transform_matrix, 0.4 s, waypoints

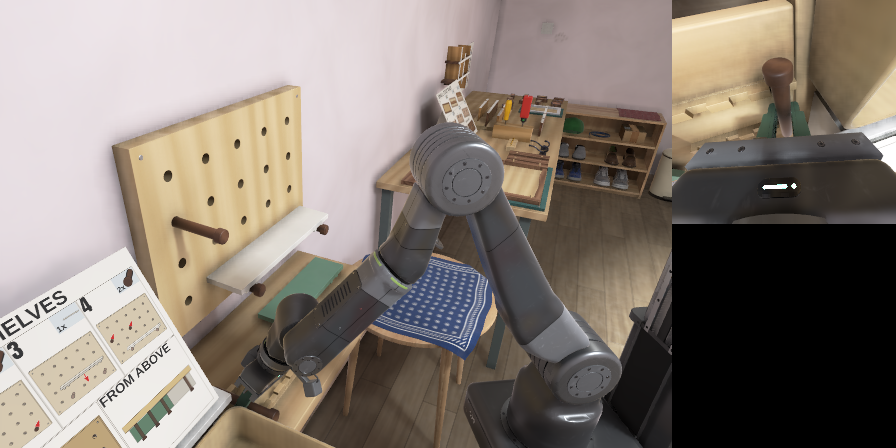R 629 -83 29, 48 -4 -87, 53 81 26, 19. Base. Camera 544 546 743, -12 -87 -47, -99 12 2
matrix: -0.699 0.528 0.483 0.629 0.587 0.809 -0.036 -0.083 -0.410 0.258 -0.875 0.029; gripper: 0.019
base: 0.000 0.000 0.000

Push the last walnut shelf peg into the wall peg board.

matrix: -0.718 0.532 0.449 0.578 0.555 0.827 -0.093 -0.145 -0.420 0.182 -0.889 0.146; gripper: 0.000
